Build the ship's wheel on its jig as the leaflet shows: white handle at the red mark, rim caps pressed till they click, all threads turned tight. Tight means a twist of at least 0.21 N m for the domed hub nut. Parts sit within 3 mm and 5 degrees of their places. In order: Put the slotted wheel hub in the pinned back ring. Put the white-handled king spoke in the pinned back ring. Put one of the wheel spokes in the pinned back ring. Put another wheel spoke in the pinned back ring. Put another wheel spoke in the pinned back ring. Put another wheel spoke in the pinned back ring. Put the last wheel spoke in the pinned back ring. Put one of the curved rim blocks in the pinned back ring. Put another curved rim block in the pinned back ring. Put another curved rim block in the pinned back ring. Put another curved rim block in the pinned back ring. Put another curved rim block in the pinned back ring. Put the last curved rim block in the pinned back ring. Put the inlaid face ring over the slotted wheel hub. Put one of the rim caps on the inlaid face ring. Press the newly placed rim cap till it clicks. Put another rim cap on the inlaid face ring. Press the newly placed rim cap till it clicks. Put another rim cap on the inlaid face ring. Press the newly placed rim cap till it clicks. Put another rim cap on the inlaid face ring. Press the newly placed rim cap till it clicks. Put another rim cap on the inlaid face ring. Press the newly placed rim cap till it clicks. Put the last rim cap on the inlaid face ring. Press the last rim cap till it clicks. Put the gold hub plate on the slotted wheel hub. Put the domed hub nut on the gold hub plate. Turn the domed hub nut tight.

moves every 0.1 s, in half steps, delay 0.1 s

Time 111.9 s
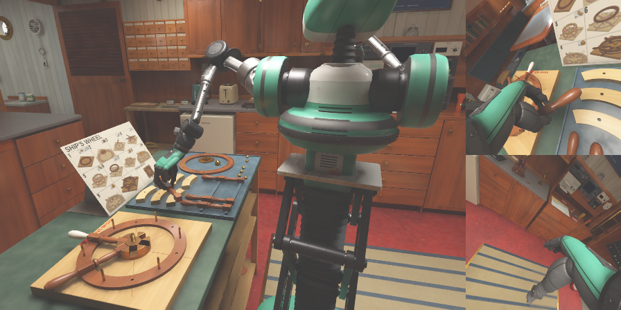C520 R636523593499600500542500591096t515488623i521606624m504606625r487607622l472604602e655521505 L437610476499600500587500550014t515469624i524440625m506439626r490457556l478458551e485503538

L426494409499530502500
L435504419499522502500
L447520432501512503500
L464536456501506503500
L481546478
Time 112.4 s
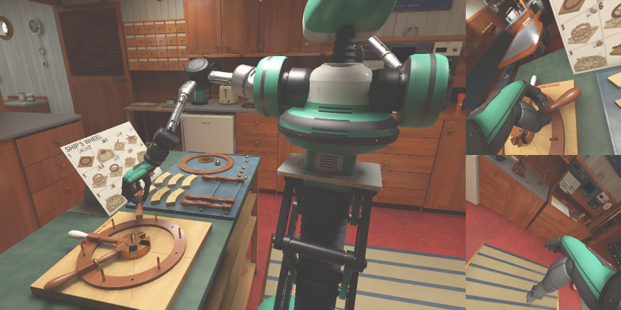C520 R636523593499600500542500591096t515488623i521606624m504606625r487607622l472604602e655521505 L419611453499600500596501529014t515469624i524440625m506439626r490457556l478458551e467518523

L494538493
L498518499
hold
hold
hold
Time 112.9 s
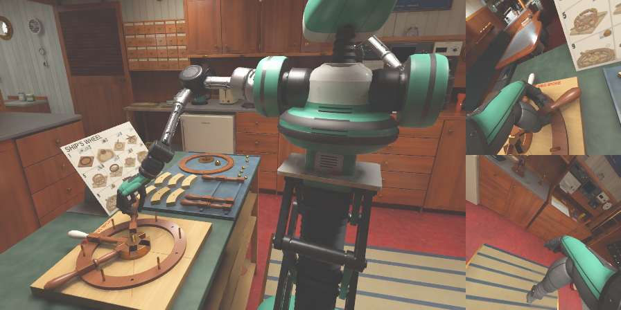C520 R636523593499600500542500591096t515488623i521606624m504606625r487607622l472604602e655521505 L417618451498600501596501528014t515469624i524440625m506439626r490457556l478458551e464523518

L500498500
hold
hold
L500498500
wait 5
L497502501497500497500
L497504501
L497508501497500497500
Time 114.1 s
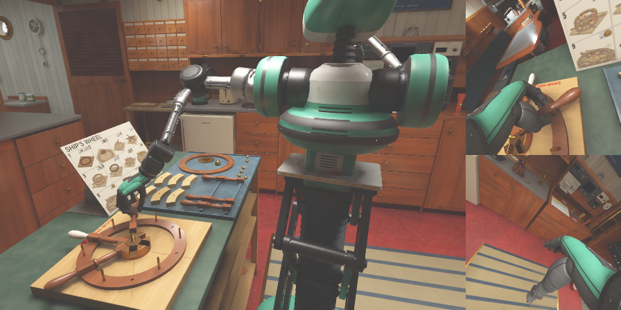C520 R636523593499600500542500591096t515488623i521606624m504606625r487607622l472604602e655521505 L417618451499600500596501528014t515469624i524440625m506439626r490457556l478458551e464523518

L500512500
L500512500
L500512500
L500514500
L503516499
